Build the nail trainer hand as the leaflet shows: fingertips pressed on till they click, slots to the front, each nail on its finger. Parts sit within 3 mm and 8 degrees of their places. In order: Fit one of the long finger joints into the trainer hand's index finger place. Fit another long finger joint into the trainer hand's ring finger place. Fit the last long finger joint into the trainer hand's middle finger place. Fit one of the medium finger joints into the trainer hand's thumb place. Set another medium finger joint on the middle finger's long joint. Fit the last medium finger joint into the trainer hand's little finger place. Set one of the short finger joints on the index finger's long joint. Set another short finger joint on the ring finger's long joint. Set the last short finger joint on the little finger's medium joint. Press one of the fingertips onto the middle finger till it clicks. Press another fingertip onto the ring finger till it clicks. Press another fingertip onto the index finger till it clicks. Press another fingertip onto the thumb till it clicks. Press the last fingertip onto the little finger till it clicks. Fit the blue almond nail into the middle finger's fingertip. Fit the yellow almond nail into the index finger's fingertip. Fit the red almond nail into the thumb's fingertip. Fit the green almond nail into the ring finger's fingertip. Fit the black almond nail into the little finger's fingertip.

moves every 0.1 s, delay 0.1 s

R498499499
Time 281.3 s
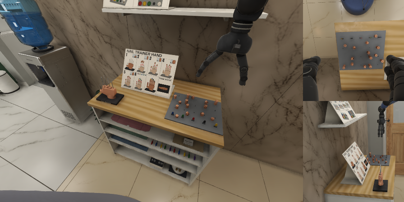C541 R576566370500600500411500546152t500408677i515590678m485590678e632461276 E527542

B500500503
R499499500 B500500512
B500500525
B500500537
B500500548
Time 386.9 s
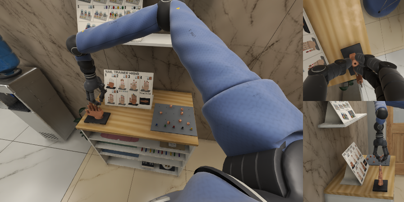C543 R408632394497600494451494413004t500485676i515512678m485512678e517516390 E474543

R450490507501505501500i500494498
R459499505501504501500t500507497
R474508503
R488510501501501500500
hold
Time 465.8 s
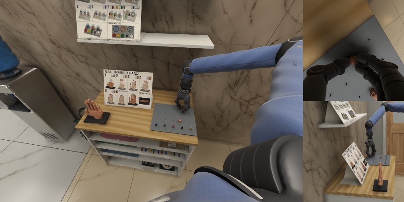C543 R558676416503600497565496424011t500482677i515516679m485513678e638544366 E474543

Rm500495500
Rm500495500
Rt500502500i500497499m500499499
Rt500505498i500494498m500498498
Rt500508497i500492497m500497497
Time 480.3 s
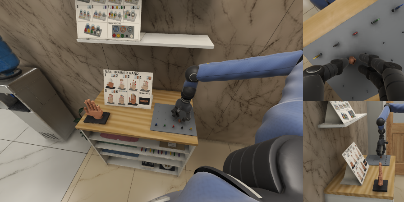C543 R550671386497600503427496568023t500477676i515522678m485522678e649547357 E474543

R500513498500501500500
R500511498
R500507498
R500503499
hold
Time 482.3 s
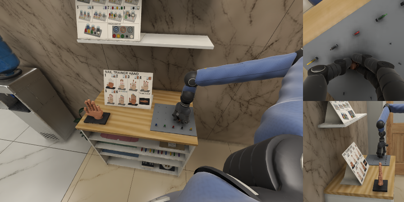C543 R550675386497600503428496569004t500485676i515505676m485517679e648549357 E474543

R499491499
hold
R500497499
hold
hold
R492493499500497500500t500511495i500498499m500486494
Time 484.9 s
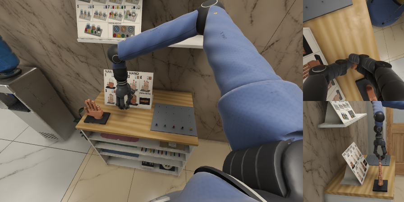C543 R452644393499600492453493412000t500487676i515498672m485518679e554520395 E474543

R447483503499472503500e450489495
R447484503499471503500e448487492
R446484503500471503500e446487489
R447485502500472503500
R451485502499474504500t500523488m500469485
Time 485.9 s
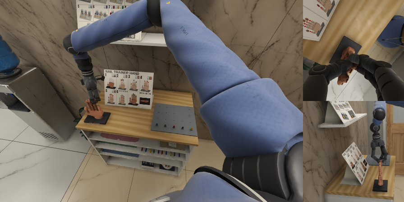C543 R406634396500599487536488408000t500487676i515498672m485518679e509511386 E474543

R500503499
hold
hold
hold
hold
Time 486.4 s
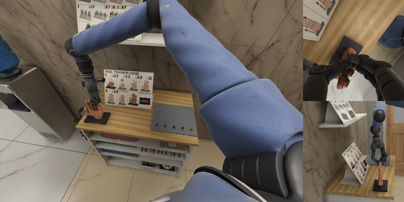C543 R406636396499599488537489408000t500487676i515498672m485518679e509513387 E474543

R500499498
R501499497
hold
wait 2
R499500499501499499500
R499501499503498499500
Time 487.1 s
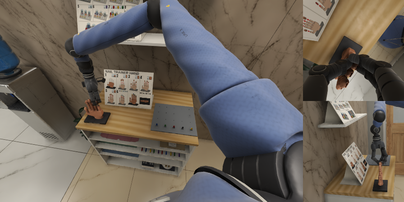C543 R406636396499599488537489408000t500487676i515498672m485518679e509513387 E474543

R499502498504498500500
R499503498503498500500
R500504499502499500500t500522489m500468484
R500505499
R500506499
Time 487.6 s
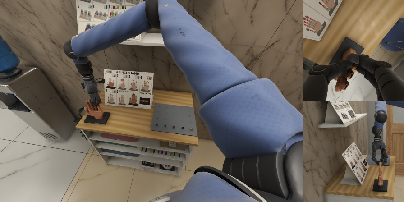C543 R406639396500600493540493409000t500487676i515498672m485518679e507513386 E474543

R499506498
R500508498
R500509498
R500510498e494506500
R500511498500500499500
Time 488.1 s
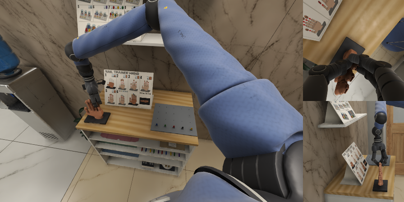C543 R406641397500600493540494409000t500487676i515498672m485517679e507514387 E474543

Rt500526486m500473489
hold
hold
R500505497t500513494i500496498m500485495
R500502497t500499500i500499500m500499500
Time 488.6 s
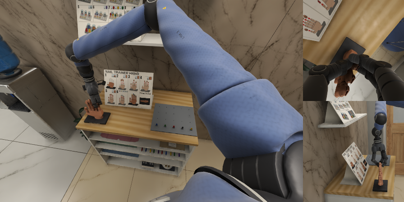C543 R405642397500600493540493409000t500488675i515498672m485519679e506514387 E474543

R500500497t500498500i500501500m500501500
R500499497t500497500i500503500m500502499
R500498498t500497500i500504500m500503499
Rt500496500i500513502m500504499
Rt500495501i500515504m500502500
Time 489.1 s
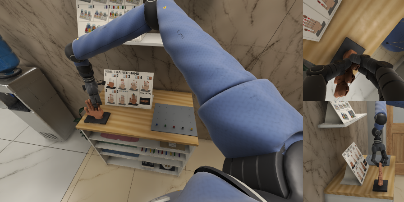C543 R406642396500600493540493409008t500483675i515503673m485522678e506514386 E474543

R500498498i500514504m500499500
Ri500510504m500497500
Ri500506502
R500498499t500502500i500501501m500495499
R500491498t500503499i500498500m500497499
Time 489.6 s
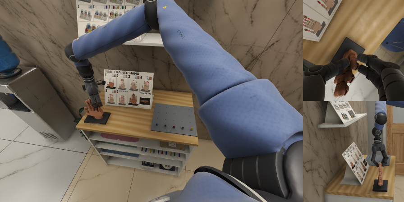C543 R406641396500600493540493409017t500480676i515518678m485520678e507514386 E474543

R500483498t500511496i500491497m500491497
R504482498500502500500t500519491i500485494m500484494
R511488497500504500500t500522490i500482493m500482493
R525499495500509501500t500491504i500507503m500505502
R538508493500515502500t500486507
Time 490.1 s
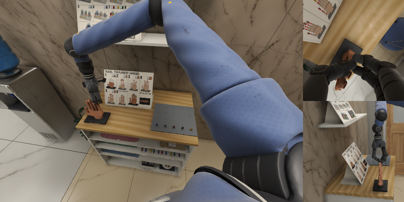C543 R412636395499600493533494406000t500494671i515507674m485508674e515511388 E474543

R547513491500518502500m500509504e551513515
R549514490500519502500e552512512
R549515489499519501500
R549515489499519501500
R549514490499519502500
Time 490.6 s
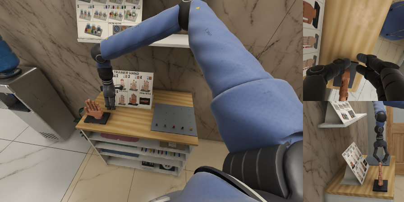C543 R437644391493600494499494400012t500482677i515517678m485517678e544517394 E474543

R550514490499519502500
R550514490498519502500e557517500
R550515490498519502500e556516497
R550515490498519501500e557518495
R549514490497519501500e558518492
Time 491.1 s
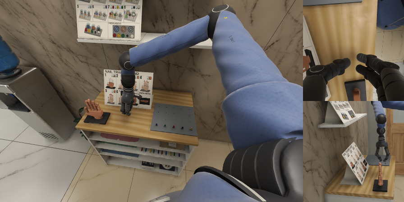C543 R461652387488599496468492406012t500482677i515517678m485517678e569524394 E474543

R549514491497519502500e559520489
R550514491498519502500e561518485
R550514490498519502500
R549515489497519502500
R548514490497518502500
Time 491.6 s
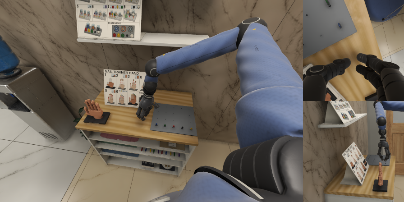C543 R488660383482598497437486424012t500482677i515517678m485517678e600533388 E474543

R545514491497517502500e553516474
R534513493497513501500
R521511495498508500500
R508507498
R501501499500501500500
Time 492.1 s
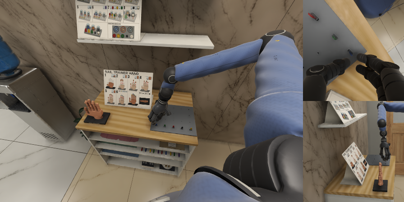C543 R506668380479598497421481442012t500482677i515517678m485517678e623542377 E474543

hold
hold
hold
hold
R499498500
hold
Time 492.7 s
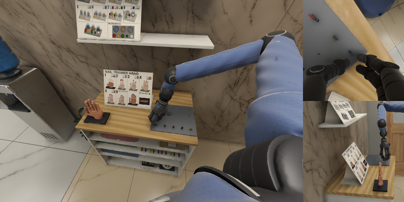C543 R506668380479598497421481442012t500482677i515517678m485517678e624542377 E474543

hold
hold
R500503497501498500500
R501508497501496500500
R501511497
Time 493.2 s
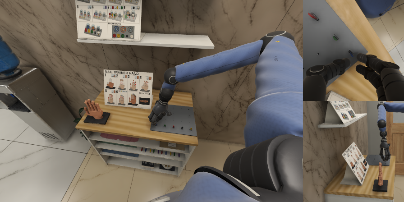C543 R506670380479598497423481439012t500482677i515517678m485517678e623543377 E474543

R500510498
R500506498
R499501499
hold
Rt500504500i500496500m500496500
Rt500505500m500495500
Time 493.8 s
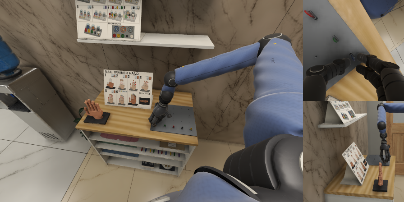C543 R506673380479598497423481439012t500482677i515517678m485517678e623545377 E474543

Rt500505500i500495500m500495500
Rt500505500i500495500m500495500
Rt500505500i500495500m500495500
Rt500504500i500495500m500495500
Rt500502499i500498499m500498499
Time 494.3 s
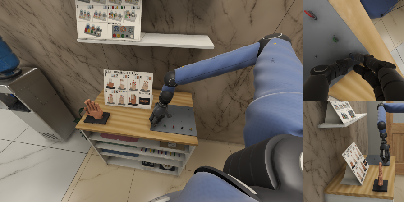C543 R506673380479598497423481439000t500490677i515509678m485509678e623545377 E474543

Rt500505497i500496498m500496498
Rt500508497i500494498m500494498
R500497499i500495498m500495498
R500495499t500506498
R499492498i500495498
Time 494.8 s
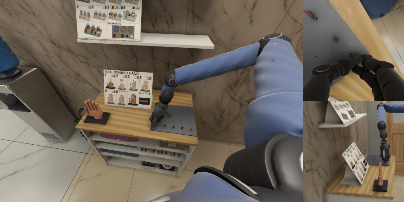C543 R506673380479598497423481439000t500493676i515507678m485506677e623545377 E474543

R499488498i500494498
R499483499
R500482500e505492496
R500488499e504495497
Re501497499
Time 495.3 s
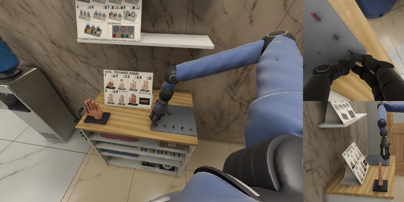C543 R506666380479598497423481439000t500493676i515507678m485505677e624542376 E474543

hold
hold
hold
hold
R493493500
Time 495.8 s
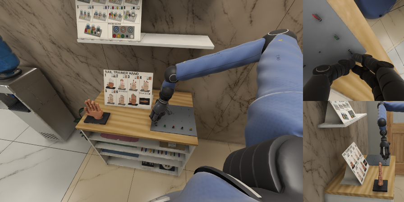C543 R506666380479598497423481439000t500493676i515507678m485505677e624541376 E474543

R484487501
R469483503
R457481505500499500500
R450479506e456486521
R449479506e452485520
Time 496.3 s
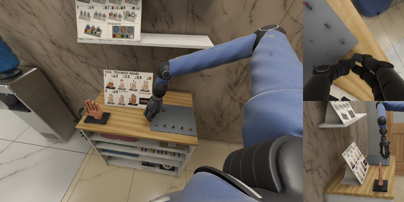C543 R494659381479598496423481438000t500493676i515507678m485505677e613537382 E474543

R448478507e453485517
R448479506500499500500
R449479506
R448478507
R448479506e455490510
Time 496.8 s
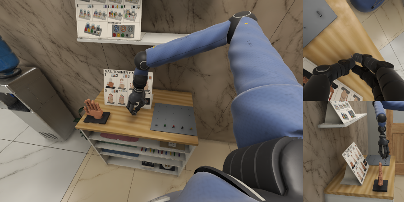C543 R464647386479598496424481438000t500493676i515507678m485505677e582527392 E474543

R448479506e455489508
R448479507501499501500e454488505
R448479506e455490503
R449478506500499500500e454491502
R449479506e454493501
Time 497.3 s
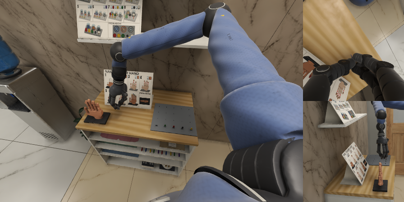C543 R437636389479598496425481437000t500493676i515507678m485505677e556520395 E474543

R448479506e454493499
R448480506e454493497
R448479507501499501500e453493495
R449479507e454493493
R451481506e454494492
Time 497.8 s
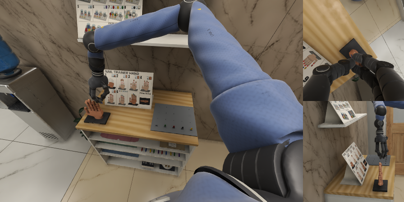C543 R412627393480598495425481436000t500493676i515507678m485505677e535517393 E474543

R455486505e457498492
R467497503e467503494
R481506501e479507497
R493505500e491508500
R498501500
